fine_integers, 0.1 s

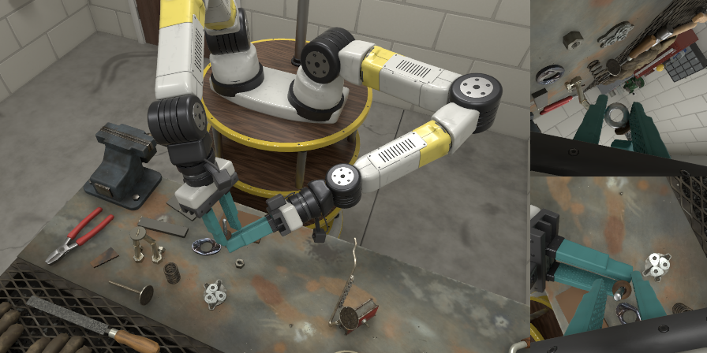R 673 138 1038, 7 30 -95, 98 -21 1, 34. L 672 145 999, 70 -67 -24, 60 37 71, 30. Camera 1056 382 1722, -60 -26 -76, -40 92 0
67292,13832,103835,-22747,-18368,-3719,3357,67223,14479,99868,12889,12787,368,3040

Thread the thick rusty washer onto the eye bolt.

67379,13808,105132,-22778,-18211,-3734,3357,67203,14451,99864,12892,12779,366,12
